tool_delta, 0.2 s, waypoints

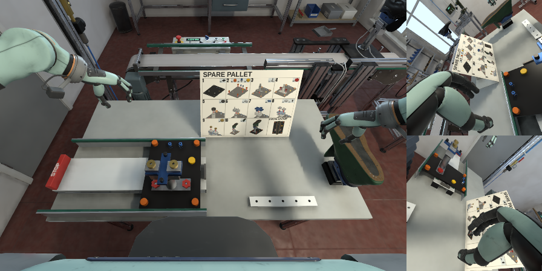R 377 436 291, -1 100 0, -87 -1 50, 35, tips 12 15 104, 20 63 106, 5 63 105. L -251 377 382, 0 100 0, -87 0 -50, 46, tips 13 -10 105, 20 -68 106, 5 -69 105. Base. Head 0 54. Camera 718, 0 82 57, 100 0 0

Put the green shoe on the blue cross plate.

R502501499500500500501t500500500i500500500m500501500 L500501500500500500501t500500500i500500500m501500500 B513462500
